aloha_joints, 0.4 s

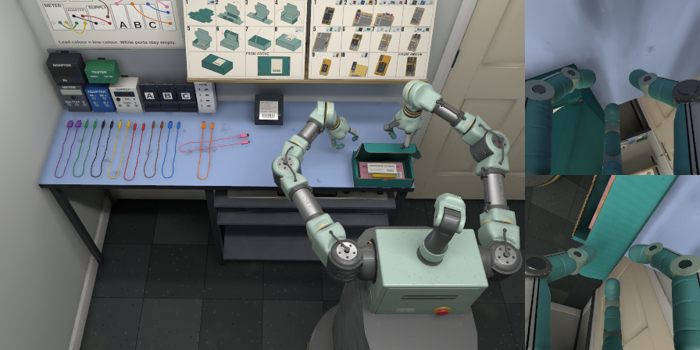R joints 98 12 -74 73 144 -139 118, 556 -39 1023, 3 0 -100, 100 -4 3, 39, tips 0 -28 146, 24 14 146, -24 14 146. L joints 85 30 -82 66 -103 79 27, 669 130 887, 21 -46 -86, 95 31 6, 40, tips 0 28 147, 25 -14 146, -24 -14 147. Torso joints 284. Base. Camera -571 433 2421, 57 1 -82, 1 -100 -1
[1.479, 0.521, -1.428, 1.147, -1.803, 1.386, 0.470, 0.28, 0.000, 0.028, 0.147, 0.025, -0.014, 0.146, -0.024, -0.014, 0.147, 1.714, 0.202, -1.291, 1.279, 2.515, -2.420, 2.064, 0.28, 0.000, -0.028, 0.146, 0.024, 0.014, 0.146, -0.024, 0.014, 0.146, 0.284, 0.000, 0.000, 0.000]

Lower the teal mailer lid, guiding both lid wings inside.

[1.514, 0.646, -1.367, 1.329, -1.781, 1.477, 1.030, 0.28, 0.000, 0.028, 0.147, 0.025, -0.014, 0.146, -0.024, -0.014, 0.147, 1.462, 0.479, -0.953, 1.476, 2.292, -2.289, 1.717, 0.28, 0.000, -0.028, 0.146, 0.023, 0.013, 0.146, -0.024, 0.014, 0.146, 0.284, 0.000, 0.000, 0.000]
